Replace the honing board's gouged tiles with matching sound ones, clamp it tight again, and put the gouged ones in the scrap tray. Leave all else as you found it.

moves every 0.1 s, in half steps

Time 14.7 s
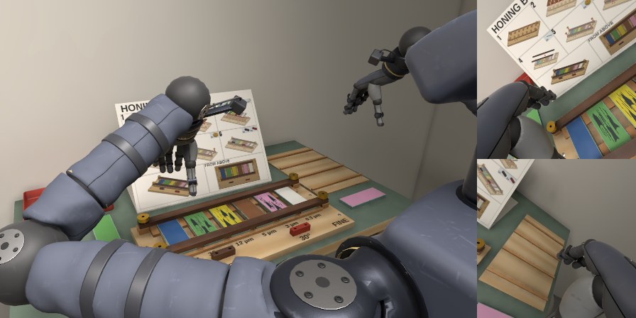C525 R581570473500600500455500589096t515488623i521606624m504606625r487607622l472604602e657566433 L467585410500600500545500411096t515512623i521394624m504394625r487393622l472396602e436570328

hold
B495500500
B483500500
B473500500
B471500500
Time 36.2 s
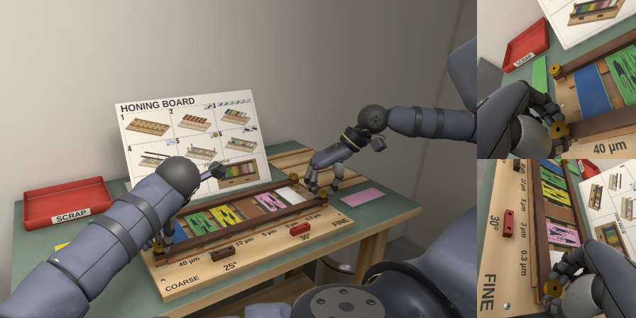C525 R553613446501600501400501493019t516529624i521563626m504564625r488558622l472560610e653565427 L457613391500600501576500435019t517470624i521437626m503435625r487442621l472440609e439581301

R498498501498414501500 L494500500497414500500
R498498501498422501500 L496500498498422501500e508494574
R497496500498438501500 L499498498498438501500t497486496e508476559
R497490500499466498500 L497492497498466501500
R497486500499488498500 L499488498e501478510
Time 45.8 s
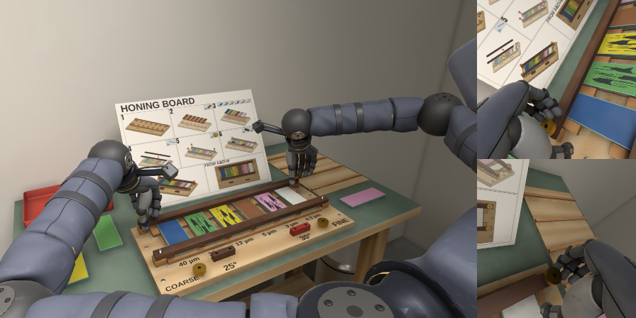C525 R535614469500600500536500593045t514520624i520581625m503579626r487575622l472577610e604556430 L444613413500600501489501401043t516480624i521426625m505418627r488421622l472423609e439577310

R441502547i501491500 L428508532r500506499
R480500551i500498500m501493499 L464506544500496500500i499504500m499506499r500501500
R527498548m500498500 L514500554m500501500
R570498530i500501500 L559494545
R584498500m500501500e582486517 L583494521r500499500
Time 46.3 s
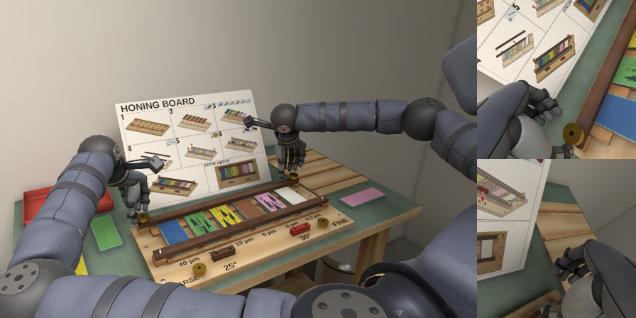C525 R534615480500600500534500594039t515520624i521574625m504574625r487575622l472577610e602558430 L439614422500600500492500400043t511484624i521426625m504426625r487426622l472423609e441577320

R568498466e577482511 L579498488
R549500443t491501500e556484505 L563498463t510488500
R520500444t489504500 L525498445500500500500
R474498451t495503500 L486498443t501498500
R436500473t499501500 L445502460t499500500
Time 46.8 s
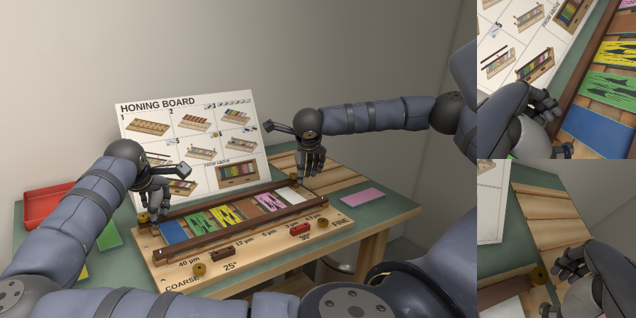C525 R543614469499600501535500594040t516519624i521574625m504574625r487575622l472577610e612555431 L451614415499600501491501400039t516480624i521426625m504426625r487425622l472423609e439577311

R416502503 L421504483
R424502530 L420508510r499507499
R441502547i501491499 L428510532r500505499e505492540
R480498551i500498500m501493499 L465506545m499506498r500501500e508492553
R527498548m500498500 L514498554m500501499
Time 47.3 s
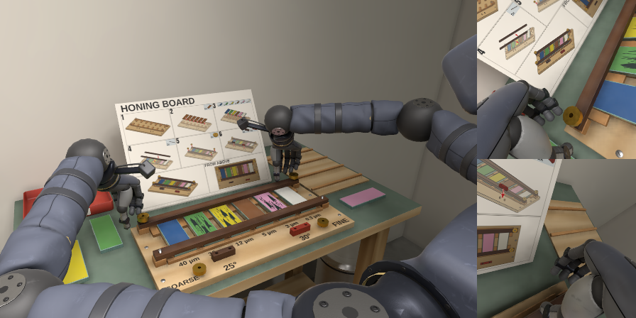C525 R527614476501600500534500594039t515520624i521573625m504574625r487576622l472577610e596559429 L434615418500600500491500400039t515480624i521425625m504426625r488426621l472423609e440577316

R570500530e560490515 L559496545
R584500500m500501500 L581494521m500499501
R568496466 L579496488
R549498443 L566498463t512488501
R535500455t489504500 L539498459
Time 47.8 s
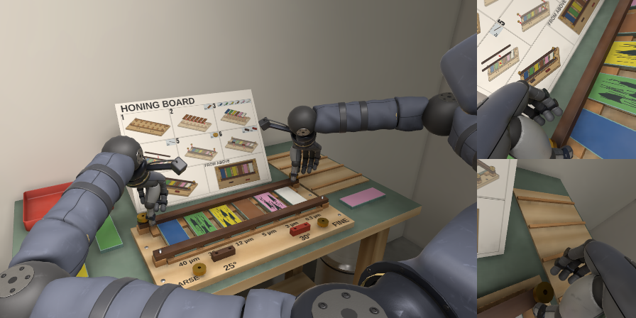C525 R542614473500600500534500594042t518517625i521574625m504574625r487575622l472577610e613556432 L450614419500600500491500400041t514482624i521426625m504425626r488425622l472423609e440577317

R513498478t495503499 L517498480t501499500
R496500495t499501500 L499502496
L493502498
R496500498t501499500
R499498498 L500496497
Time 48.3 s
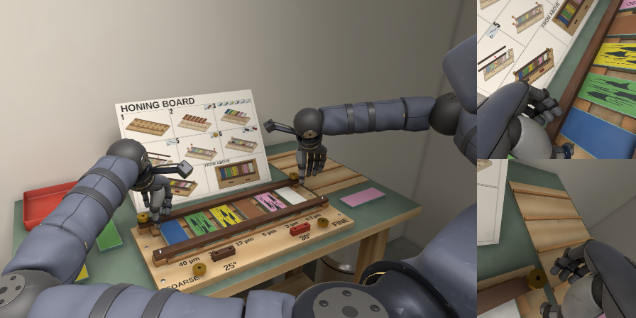C525 R544614471500600500534500594039t514520624i521574625m504574625r487575622l472577610e615556432 L452614417500600500491500400040t516481624i521426625m504426626r488425622l472423609e440577314

R493498495 L496498493
R473500481 L478500477
R450500474e454494492 L458502462
R433500491 L436500473
R423498515 L421502496
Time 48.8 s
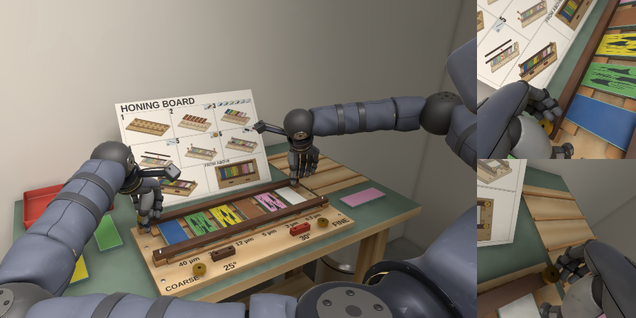C525 R538614468500600500535500594044t515519624i520582626m504574625r487575622l472577610e606555430 L447613412500600501490501400040t516481624i521426625m504425626r488416622l472423609e439577309

R434500537i501490499 L423506523r499510499
R459500550m501493499 L445508541m499510498
R506500550i500499500r501496499 L490504550i499506499m500503499r500501500e509494555
R552500543i500501500 L538498552i500501500r500499500e509490545
R581500516e574486516 L572494533m500499500
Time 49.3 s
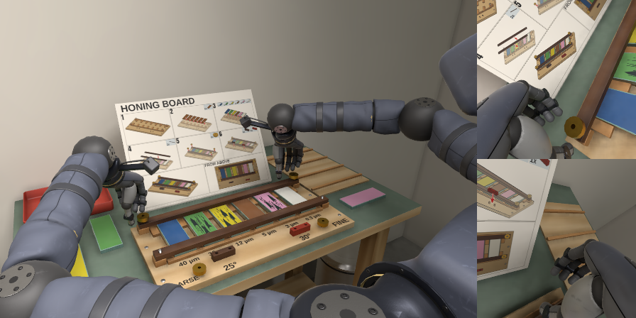C525 R529614478501600500534500594040t515519624i521573625m504574625r488575621l472577610e600558430 L436615420501600500492500400039t515481624i521426625m504427625r487426622l472423609e441577320

R580498483 L582496504
R557496452t497501500 L573496475t509492500
R536500441t490503500 L547498453t507488500
R496498449t491506499 L505496444t501497500
R454500461t498502500 L465500449
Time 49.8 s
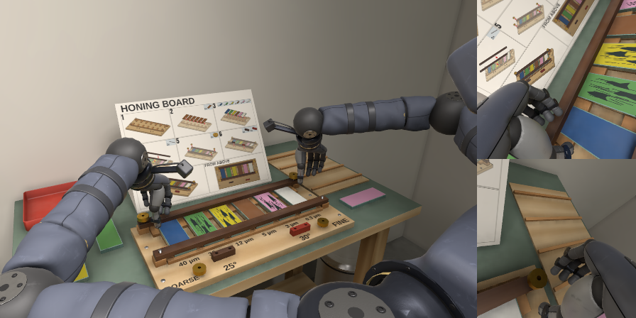C525 R543614469499600501535500594040t516519624i521574625m504574625r488574621l472577610e613555432 L451613415499600501491500400038t516479624i521426626m504426625r487425622l472423609e440576312

R423502486 L429504468t499501500
R420500517e419506484 L418506496t499501500
R433502541i501490500e432510484 L423512523r500506500
R457500552m502493499e454510489 L444512542m499509499r500502500
R502500548i500499500 L487506550i498505499
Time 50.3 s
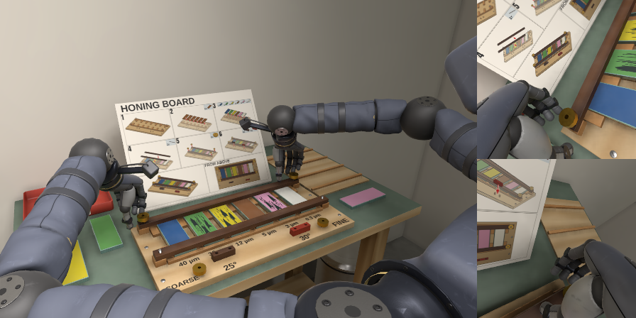C525 R527614475500600500535500594039t514520624i521574625m504575625r487575621l472577610e596558428 L435614417500600500491500400040t515480624i522425626m504425625r487426622l472423609e440577315

R549498540 L537496550i499501500m500501500r500499500
R581498516i500501500 L575494533m500499500
R581498484m500501500 L583496506m500499500
R557498452t497500500 L573498475t509492500
R536500441e539488503 L544498453t508488500
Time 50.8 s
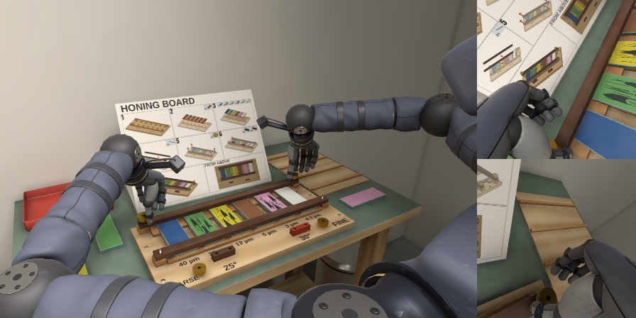C525 R541614475500600500534500594044t522515625i521574625m504574625r488574621l472577610e612556432 L449614420500600500491500400042t514483624i521426626m504426625r487425622l472423609e441577318

R497498447t490506499e497486497 L505498444t502497500
R454500461t498502499 L466498450
R424502488t500501500 L430502470t499502500
R419502519 L415506496e499492498
R433502541t501499500i502490499m500499500 L421510522t499501500r499508499e503494526
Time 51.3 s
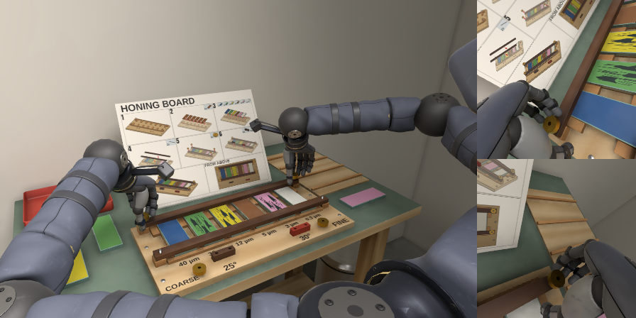C525 R533614470500600500536500593044t514520624i521578626m503581626r488574621l472577610e602556430 L442613413500600501490501401045t516481624i521424626m505418626r488423622l472423609e439576310

R459500550m501493499 L444506542m499510498r500503500
R502498548i500499500 L490502550i499506499m500503499r500501500
R549500540 L538498552i500501500r500499500
R581500516e575490518 L574494535m500499501
R581498484e585482514 L580496506
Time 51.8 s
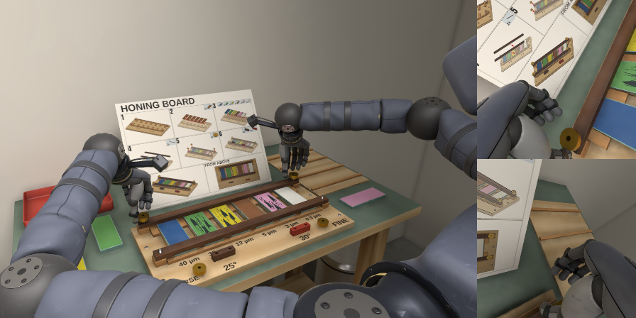C525 R536614480500600500534500594040t517518624i521574625m504574625r488574621l472577610e604557431 L441614423499600500492499400047t507488624i521426626m504426625r487425621l472423609e441576320

R555498454e566482507 L572498474t509492501
R536500441t490503500 L545498451t508488500
R497498447t491506500 L506496445t502497500
R454500461t498502500 L464498452
R424502488 L430504470t498501500
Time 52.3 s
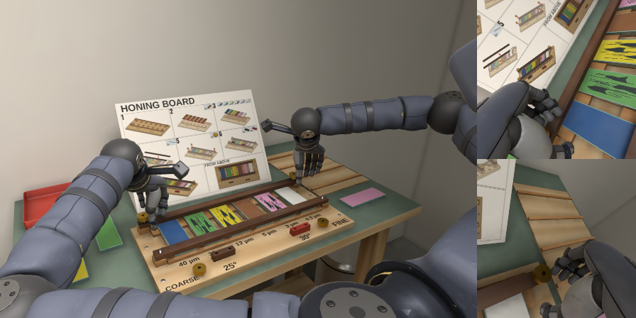C525 R540614468500600501535500594040t514519624i520576626m504574625r488574621l472577610e610555431 L449613413499600501491501400039t516480625i521426626m504426626r488422621l472423609e439576310

R419502519t501500500 L418508496497502500500
R431502539i502490499 L423512523497514500500m499504499r499505500
R459502545 L444510536497526500500m498510498r500502500
R517500517i500499500e522494505 L497504521499532498500i499505499m500503499
R566498489i500501500e570482515 L545496507500540500500
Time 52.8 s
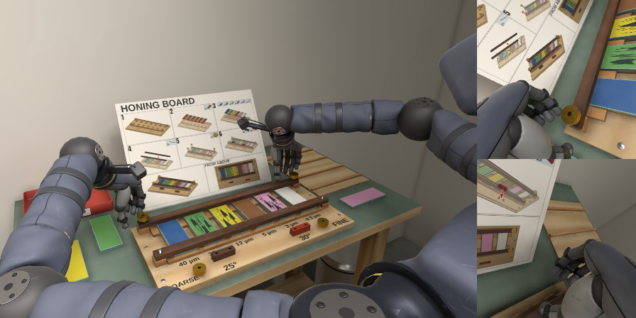C525 R529614475501600500534500594039t515519624i521573625m504574625r488575621l472577610e599557429 L435614417501600500474500403039t515480625i521425626m504427625r487426621l472423609e441578317

R565496487 L547492503500562503500m500499500r500499500
R527498495i500501500 L521496503500582500500e517496564
R498500501 L498504504499592498500e528492586
R493502501 L494504502499584498500
L503498500502550499500
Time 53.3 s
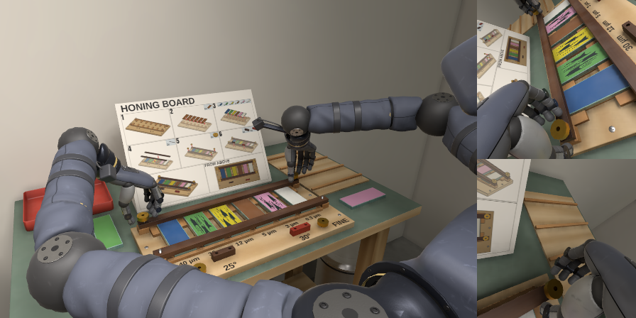C525 R537614473500600500534500594040t515519624i521574625m504574625r488574621l472577610e607556431 L441614417500600500417500444039t515480625i521426625m504426625r487425621l472423609e446577334

R504498499 L503494497500518500500
L499498496
hold
L498502501500498500500
Rt500501500m500499500l500501500 Lt500499500r500501500l500501500
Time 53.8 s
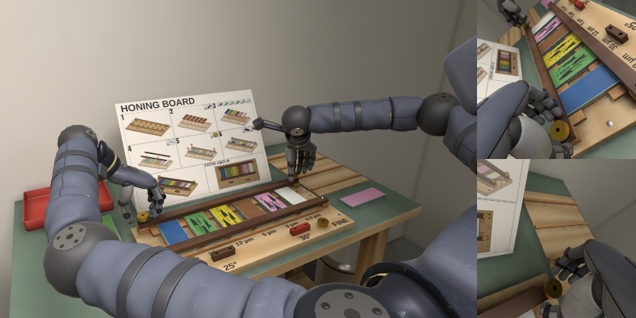C525 R537614473500600500534500594040t515519624i521574625m504574625r488574621l472577610e607556431 L441614417500600500413500450039t515480625i521426625m504426625r487425621l472423609e447577337

Rt500505500i500496500m500495500r500496500l500497500 Lt500495500i500504500m500505500r500505500l500505500
hold
Rt500505500i500496500m500495500r500496500 Lt500495500i500504500r500505500l501505500
Rt500505500i500496500m500495500r500496500l500496500 Lt500495500i500504500m500505500r500505500l501505500
Rt500505500i500496500m500495500r500496500 Lt500495500i500504500m500505500r500505500l500505500
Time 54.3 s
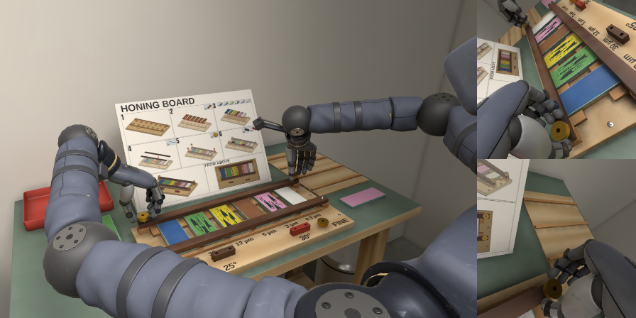C525 R537614473500600500534500594028t515525625i521570625m504568625r488570621l472573610e607556431 L441613417500600500413500450028t515475625i521431625m504431625r487431621l473429609e447577337

Rt500505500i500496500m500495500r500496500l500496500 Lt500495500i500504500r500505500l500505500
Rt500499500i500496500m500495500r500496500l500495500 Lt500500499i500504500m500505500r500505500l500505500
Ri500496500m500495500r500496500l500494500 Li500504500m500505500r500505500l500505500
Ri500496500m500500499r500496500l500494500 Li500502500m501500500r500505500l500505500
Ri500495500m500501499r500496500l500494499 Lt501492499m500499500r500503500l500502500
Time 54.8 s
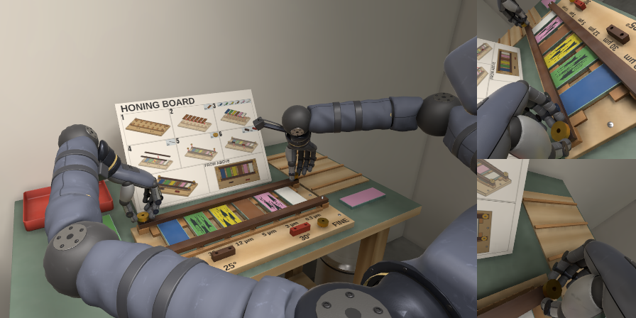C525 R537614473500600500534500594023t515525625i521564625m504562626r488563621l472565610e607556431 L442613417500600500413500450023t515475624i521436625m504437626r487439621l472437609e447577337

Rt500504499i499500500m500498499r500494500l500494499 Lt501485497i500503499m500500499r500501500
Rt501509498i500498499m500496500 Lt502482496i500505498m500503498
Rt501510498i500497499 Lt501487497i500505498m500503499
Rt501508498 Lt501487497i500506498m500504499
R500500500500486500500t500509498i500495498m500496498 L503500500500486500500t501486496i500507498
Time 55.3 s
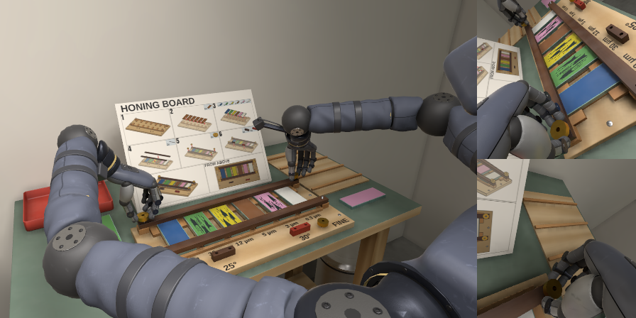C525 R537614473500600500534500594021t515527624i521564626m504563626r488557621l472560609e607556431 L441613417500600500414500450020t515471624i521435625m504436625r487440621l472438609e447577337

R500500500500464500500t500510498m500495498 L501500502500466500500
R500498500500442500500 L500500500500442500500t502486496
R500498500500424500500e570500506 L501500502500422500500e471500422
R502498499498414501500 L501500502501414502500
R502498499498410501500 L501498502501412502500
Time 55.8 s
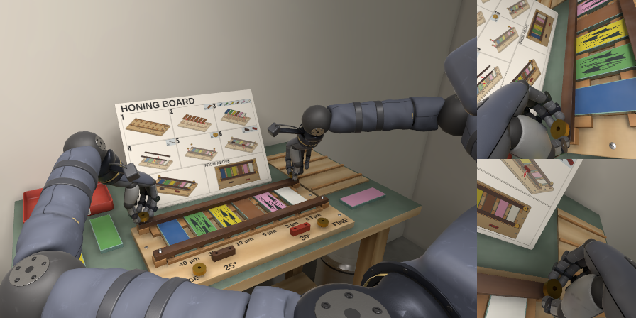C525 R537614473501600500478500598020t516528624i521564625m503562626r488557621l472560609e622557432 L441613417499600500454499411020t514471624i522435625m504436625r487440621l472438609e441577321

R500500500500410503500t500511497i499494499m501495498e565514500 L500498503500410500500
R500498500501412502500t500513497i499493499m501494498 L498500501502410499500
R502498499500414500500t500513496i499492498 L498498501502412499500
R500500500498416501500 L498498501502414499500
R500498500498418501500t499513496 L498498501500416500500
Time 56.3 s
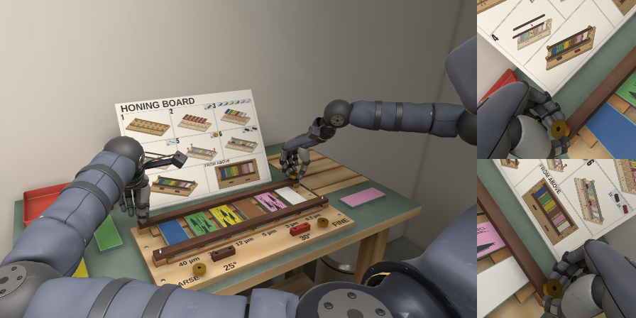C525 R537614473501600500414501551020t516528624i521564625m504562626r488557621l472560609e633563433 L441613418500600500533500406020t514471624i522435625m504436625r487440621l472438609e440574315

R502498499500418500500i500493498 L498498501500418500500
R500498500501416502500 L498498501500418500500
R500498500501414502500 L497500500498414501500
R502498499500416500500e462516501 L497500500498414501500e521484569
R502502499500424500500 L497500500498422501500
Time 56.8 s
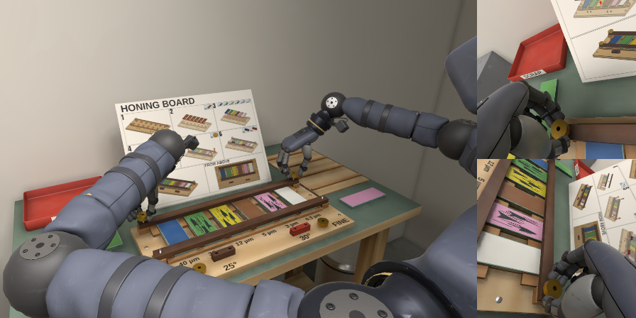C525 R537613472499600500403499477020t515528624i521563625m504563626r488557621l472560609e623572434 L441613418500600501590500456020t515471624i522435625m504436625r487440621l472438609e443572328

R500496500500438497500m500493497 L497496500498438501500
R500490500500466497500 L497490500497466500500
R500486500 L499486498
R502490499t500509498i499495499 L500488497
Rt500508498
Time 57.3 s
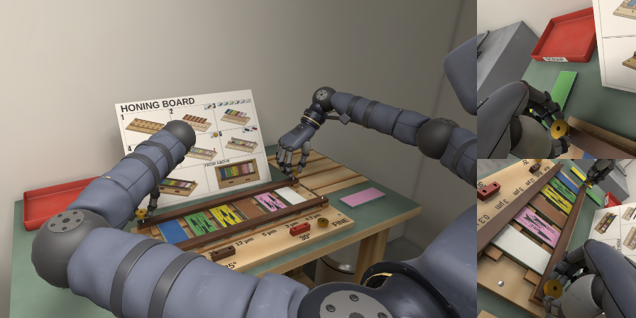C525 R537611472500600500413500450020t515528624i521563625m503563626r488557621l472560609e612571433 L441611418499600500598501483020t515470624i522435625m504436625r487440621l472438609e446571335

Ri500496499
R498500501m501494497
hold
hold
R502494496500510500500 L505500496500506500500
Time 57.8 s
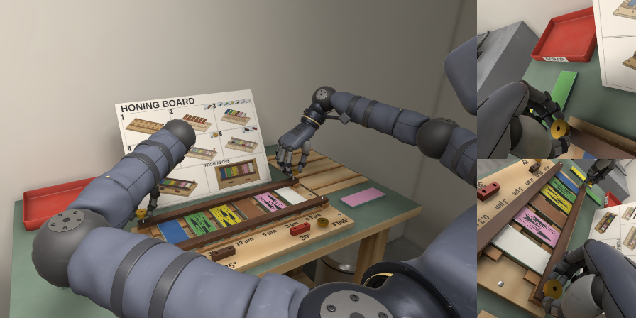C525 R537611473500600500413500450020t514527624i521563625m504562625r488557621l472560609e612571433 L441611418500600500598500483020t515470624i522435625m504436625r487440621l472438609e446571335

R505492493500522500500 L506500492500514500500
R509494489500538500500 L507498486500522500500
R511496485501552502500 L509496482502528499500
R513498481501562502500e584486497 L510498478502536499500
R513498478500568500500t501512497i499496498m500493497e579478491 L512498474500544500500t502488497i499508498m501504498
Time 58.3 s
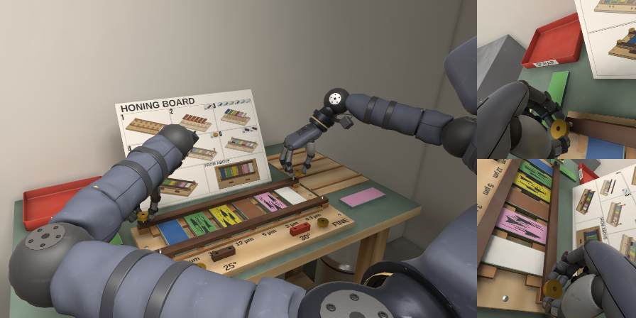C525 R539610470501600501401501487020t514527624i522563625m504562625r488557621l472560609e629569434 L443611414500600500592500461020t515470624i522435625m504436625r487440621l472438609e443571327

R513498478498570501500t501513497i499495498e566472489 L514498473500546500500
R512500480498568501500t501514496e552468487 L514498473500546500500
R512500480500568500500t501514497e535464489 L514498473500548500500
R512498480500568500500e521464490 L514500473499548498500
R512498480498570501500 L512508474499544498500
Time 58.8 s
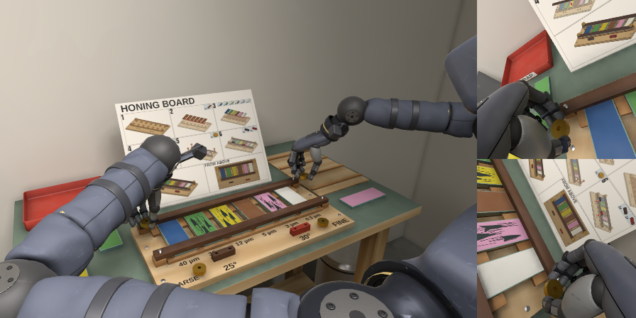C525 R543610464501600501413500549020t515528624i521563625m504562625r488557621l472560609e641561431 L447611407499600500566500425020t516470624i521435625m504436625r487440621l472438609e439572311

R512500480500570500500 L510518478502536499500
R511512483500564500500 L508528485502524499500
R508524485500554500500 L504534492500512500500
R505536491500534500500 L502532499
R502542496500516500500 L500524500
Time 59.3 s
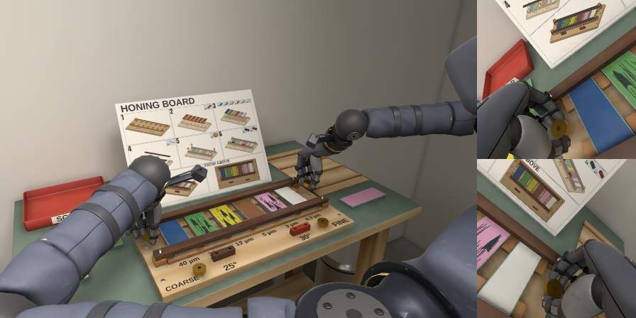C525 R545615460500600501448500586020t515528624i521563625m504562625r488557621l472560609e639558431 L448618403499600500550500413020t516470624i521435625m504436625r487440621l472438609e439575304

R500536500t500511497i500496499e490508503 L500518500
R500526500t500509498i500497500m501494498 L500514500
R502514499 L500510500
hold
hold
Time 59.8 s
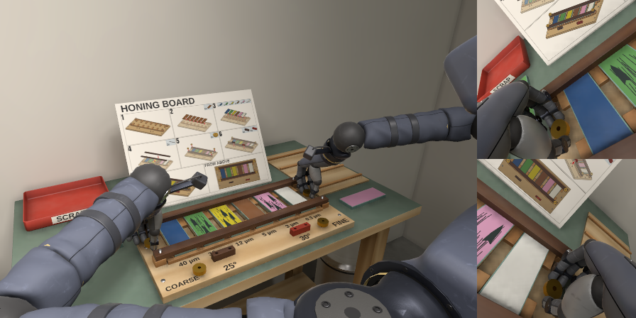C525 R546621460500600500450500587020t515527625i521564626m504562625r488557621l472560609e638560431 L448621404499600500550500413020t516470624i521435625m504436625r487440621l472438609e439576304

Rt500507498m500495498 Lt500491498i499507498m500503499
Rt500502500i500499500m500498500 Lt500497500i500502500m500501500
Rt500499500i500501500m500501500r500501500l500501500 Lt500501500i500499500m500499500r500499500l500499500
Rt500498500i500503500m500502500r500503500l500503500 Lt500502500i500498500m500498500r500497500l500497500
Rt500497500i500504500m500504500r500504500l500504500 Lt500503500i500497500m500496500r500496500l500496500
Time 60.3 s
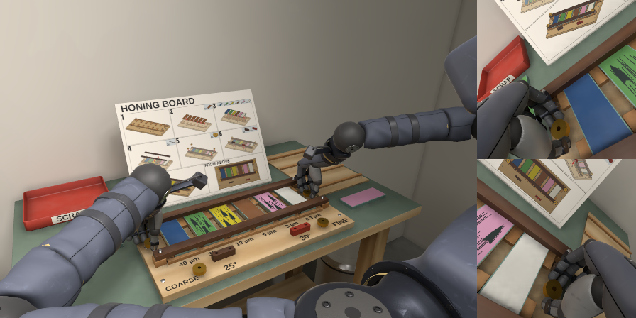C525 R546621460500600500450500587024t515525625i521565626m504564626r488558621l472561609e638560431 L448621404499600500550500414023t515472624i521433625m504435625r487439621l472437609e439576304

Rt500496500i500505500m500504500r500505500l500505500 Lt500504500i500496500m500496500r500495500l500495500
Rt500496500i500505500m500507500r500511500l500511500 Lt500505500i500496500m500495500r500491500l500491500
Rt500498500r500510500l500510500 Lr500492500
Rr500508500 Lt500502500
Lm500499500
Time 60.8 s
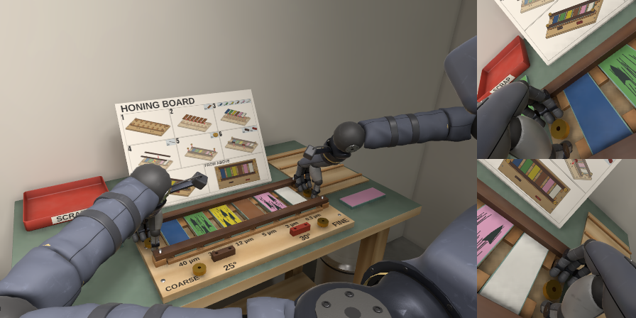C525 R546621460500600500450500587034t515522625i521571626m504571626r488571621l472573609e638560431 L448621404499600500550500413033t515478624i521429625m504429625r487429621l472427609e439576304

R500498500 L500496500
R500486500 L500486500e499488498
R500470497t500501500 L500470497
R505456488 L507454489
R512450474 L518448477
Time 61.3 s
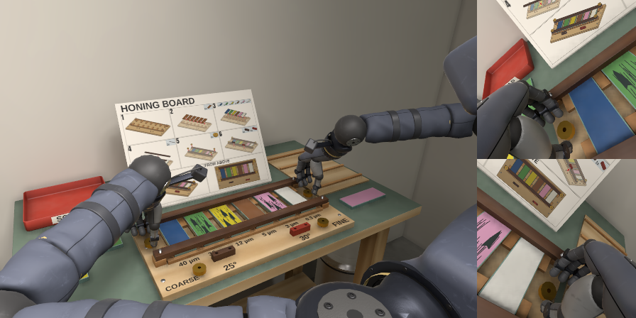C525 R546615459500600501450500587034t515522625i521571626m504572626r488572621l472573609e639558431 L449616403500600500550500414034t515478624i521429625m504429625r487428621l472426609e439574304

R523464449 L534464456
R531486432e532486489 L544486440
R526516444 L535514452
R514534470 L519534473
R504540489 L508538491
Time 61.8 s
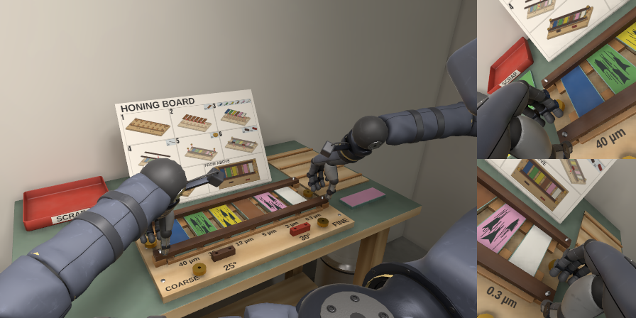C525 R552614446500600501450499587034t515522625i521571626m504572626r488572621l472573609e645557429 L457614391499600500550501414034t515478624i521429625m504429625r487428621l472426609e439573295

R499530498 L502530499
R500516500 L500516500
hold
hold
hold
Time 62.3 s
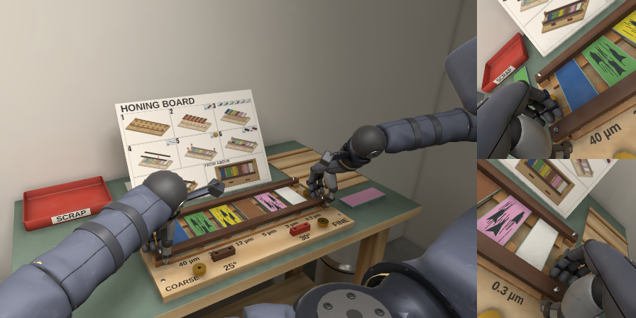C525 R552618446500600500450500587034t515522625i521571626m504572626r488572621l472573609e645559429 L457618391499600500550500413034t515478624i521429625m504429625r487428621l472426609e439575295

Rt500505500i500495500m500495500r500497500l501495500 Lt500495500i500504500m500504500r500504500l500504500
Rt500506500i500494500m500494500r500496500l501494500 Li500505500m500505500r500505500l500505500
Rt500506500i500494500m500494500r500496500 Lt500495500i500505500r500505500l500505500
Rt500506500i500494500m500494500r500496500l500495500 Lt500496500i500505500m500505500r500505500l500505500
Rt500505500i500494500m500494500r500496500l500496500 Lt500496500i500505500m500505500r500505500l500505500
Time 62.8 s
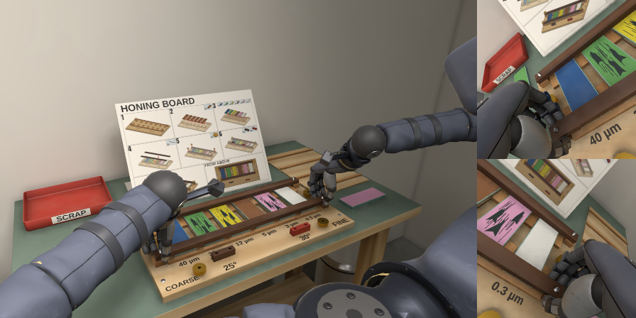C525 R552618446500600500450500587021t515529625i521564626m504565626r488567621l473567609e645559429 L457618391499600500550500414023t515472624i521434625m504434625r487434621l472432609e439575295

Rt500500499i500494500m500494500r500496500l500496500 Lt500496500i500505500m500505500r500505500l500505500
Rt501505499i500497499m500499499r500491500l500494500 Lt500501500i500505500m500501500r500505500l500505500
Rt501513496i499495498m500498498 Lt500494498i500503499m500501499r500505500l500504500
Rt502520494i499493497m500498498 Lt501487496i499505498m500502499
Rt502519494i499491497m500496498 Lt502481494i499507497m500504498
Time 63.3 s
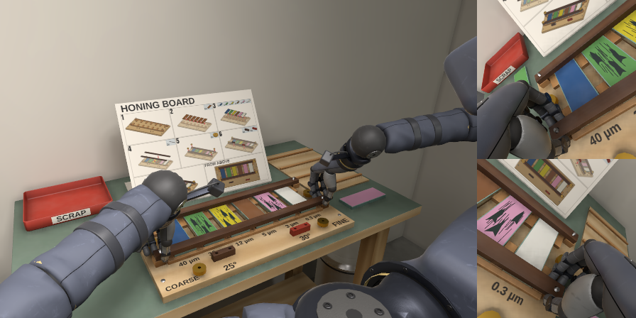C525 R552618446500600500450500587017t515531624i521563626m504564626r488557621l473559609e645559429 L457618391499600500550500414018t515470624i521437625m504437625r487442622l472439609e439575295

R500498500i500489497m501494498l500499500 L502498499t502483495
R500488500 L500488500i500510497m500506498l500501500
R500476500 L500476500502500499500
R500468500i499489496 L500468500
R502468496 L503466497
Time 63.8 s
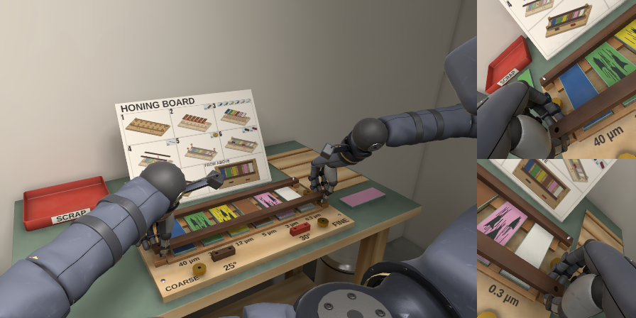C525 R552613446500600501450500587017t515531624i522563626m505563626r488557621l472559609e645557429 L457613391500600501550500413017t515469624i521437625m504437625r487442621l472440609e439574295

R513472478 L513472481
R523480459e521486490 L525480461
R529496447e524490491 L530496449
R530514449e522500492 L530514449
R519528466 L519528466
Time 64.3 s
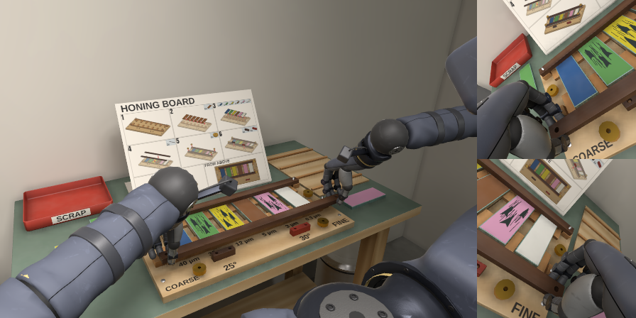C525 R558612435500600501450499587017t515531624i521563626m505563626r488557621l472559609e650555427 L464612380500600501550501413017t515469624i521437625m504437625r487442621l472440609e440573287

R507532486 L508532488
R502530499 L502528499
R500522500 L500522500
R499510498 L500512500
R499502498
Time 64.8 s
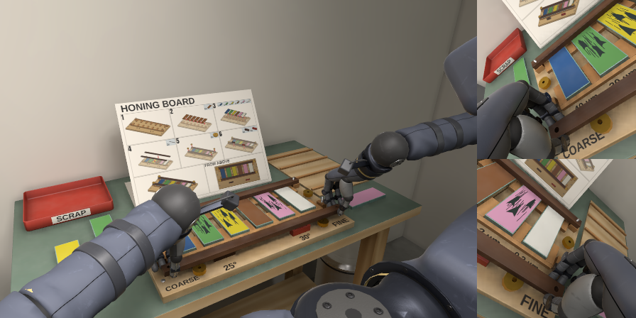C525 R559618434500600501450500587017t515531624i521563626m505563626r488557621l472559609e650558427 L464618380500600501550500413017t515469624i521437625m504437625r487442621l472440609e440574285

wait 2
Rt501508498i500495499m500497499 Lt501492498i500505499m500503499
Rt501500500i500499500m500499500 Lt501500500i500501500m500501500
Rt500498500i500502500m500502500r500502500l500502500 Lt500502500i500499500m500498500r500498500l500498500
Rt500497500i500503500m500503500r500503500l500503500 Lt500503500i500497500m500497500r500497500l500497500
Rt500497500i500504500m500504500r500505500l500505500 Lt500503500i500496500m500496500r500495500l500495500
Rt500494500i500507500m500507500r500511500l499512500 Lt500506500i500493500m500494500r500489500l500491500
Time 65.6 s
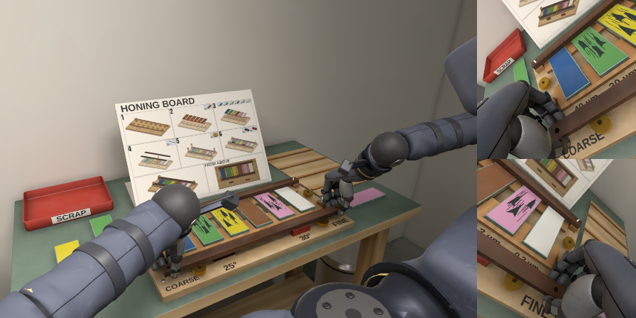C525 R558618434500600500450500587024t515528624i521566626m504566626r488560621l472562609e650558427 L464618380500600501550500413023t515472624i521434626m504434625r487439621l472437609e440574285

Rr500511500l500511500 Lt500505500r500489500l500490500
Rm500503499r500509500l500509500 Ll500491500
hold
hold
R500492500 L500492500
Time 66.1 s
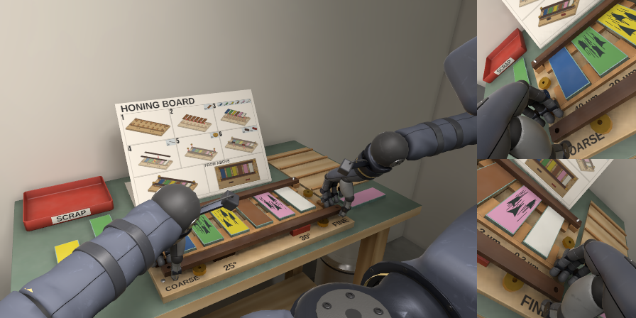C525 R558618434500600500450500587034t515523624i521572626m504571625r488572621l472573609e650558427 L464618380500600501550500413033t515477624i521429626m504429625r487428621l472426609e440574285

R500478500 L500478500
R495466512 L495466509
R483464530 L483462527
R470472554 L468472555
R455486580e462492511 L453488581e493488566
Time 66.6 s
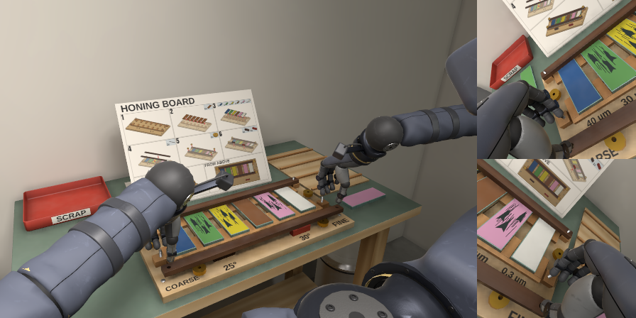C525 R555610440500600501450500587034t515522624i521572626m504571625r488572621l472573609e648555428 L460610386500600501550501413033t515477624i521429626m504429625r487428621l472426609e439573291

R445498596e449496514 L445498596
R442502599e445502515 L442500599500500500500
R445502596e439508515 L445502596
R447502592e438510513 L447502592
R458512574e448514510 L457514576
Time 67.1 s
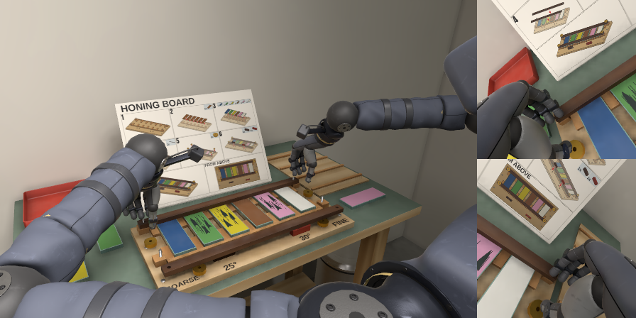C525 R540610466501600500450501587034t515522624i521572626m504571625r488572621l472574609e632556431 L446610412501600499550499413033t515477624i521428626m504429625r487428621l472426609e439572312

R472530547e462520508 L472532547
R487538522e481520505 L487538522
R497534505501500502500 L497532505
R500522500 L500522500
R502510499
